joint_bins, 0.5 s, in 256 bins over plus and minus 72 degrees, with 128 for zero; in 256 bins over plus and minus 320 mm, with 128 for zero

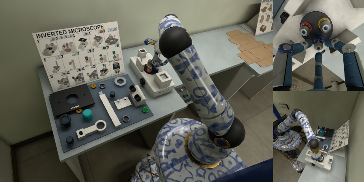R joints -30 52 -62 90 49 68 29, 564 -76 121, 0 0 -100, 33 -94 0, 33, tips 0 -24 146, 22 12 147, -21 12 147. Torso joints 578. Base. Camera 14 436 754, 50 -37 -78, -44 -89 14

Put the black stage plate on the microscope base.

126 124 122 123 124 137 131 60 128 128 128 128 128 128 128 128 128 128 128 128 128
